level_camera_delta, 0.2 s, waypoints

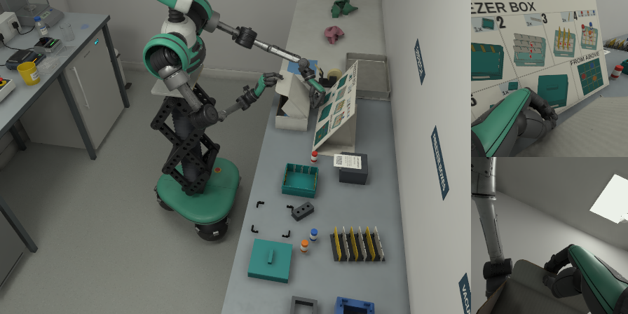R 175 1127 1673, 99 -7 7, -7 -100 0, 0, tips 16 43 123, 24 55 125, 6 53 126, -10 43 56, -22 42 51. L 346 1267 1626, -23 84 -49, -90 0 44, 0, tips 15 -43 124, 24 -51 125, 7 -51 126, -10 -41 60, -21 -40 55. Base. Camera 1329, -3 70 71, 100 4 0

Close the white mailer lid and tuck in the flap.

R504526499499501503500t504535478i493476487m498476484r500501500l500500500 L500502500500500500500t500499500i500502500m499502498r500500500l501500500 B500500500
